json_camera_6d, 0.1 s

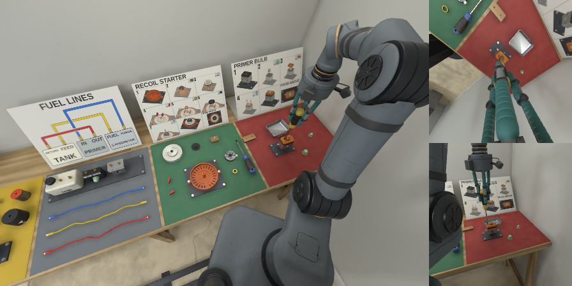R 324 -97 692, 0 54 84, -34 -79 51, 31. Camera 772, 0 -54 -84
{"arm": {"position": [0.324, -0.097, 0.692], "rotation": [-0.942, 0.283, -0.180, -0.335, -0.790, 0.513], "gripper": 0.031}}

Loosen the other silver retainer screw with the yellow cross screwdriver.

{"arm": {"position": [0.325, -0.103, 0.683], "rotation": [-0.940, 0.288, -0.183, -0.341, -0.790, 0.510], "gripper": 0.015}}
